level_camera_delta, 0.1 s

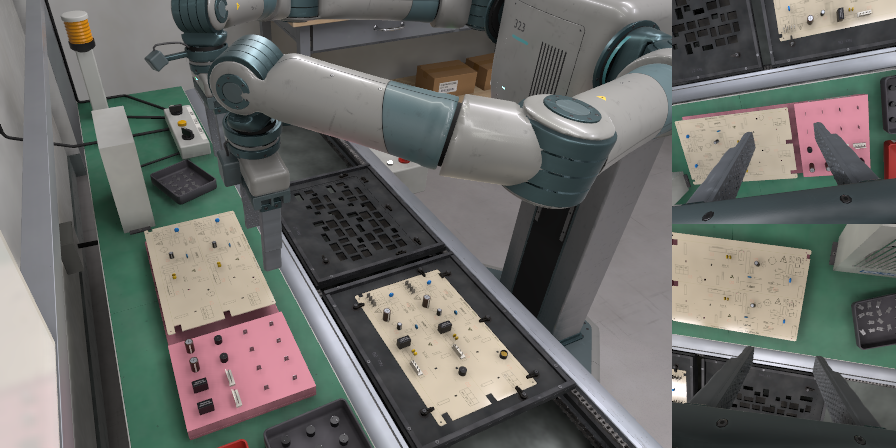R -196 505 836, 5 99 -9, -39 10 91, 80. L -101 491 588, -3 99 10, 39 10 -91, 80. Base. Camera 662, 1 62 79, 100 -1 0

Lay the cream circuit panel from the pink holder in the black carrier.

R450515467496500500500 L442526505502500503500 B500500500
